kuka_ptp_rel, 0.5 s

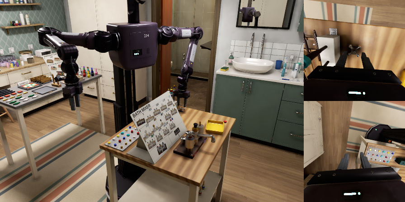R joints 78 124 -85 132 -81 2 58, 204 -469 311, 0 0 -100, -64 77 0, 36. L joints 48 92 -128 120 -12 -28 28, 112 375 58, 0 0 -100, 91 41 0, 44. Torso joints 922. Base. Camera 1337 -781 814, -75 53 -40, 58 81 -1

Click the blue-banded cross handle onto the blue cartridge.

L: PTP_REL {A1 -1.43, A2 -4.44, A3 -0.72, A4 -3.44, A5 2.40, A6 0.20, A7 -0.76}
